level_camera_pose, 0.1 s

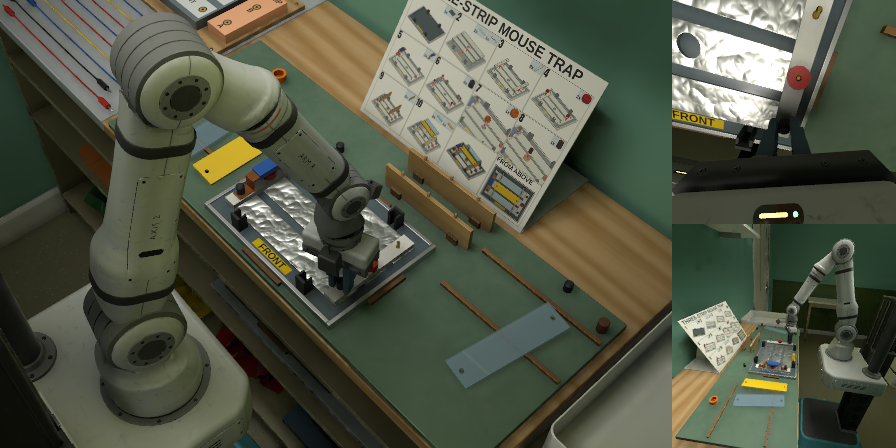R -1 1121 788, 0 100 0, 87 0 -48, 15. Base. Camera 1181, -1 78 63, 100 1 0
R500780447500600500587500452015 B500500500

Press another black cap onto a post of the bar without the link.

R500780447500600500587500452028
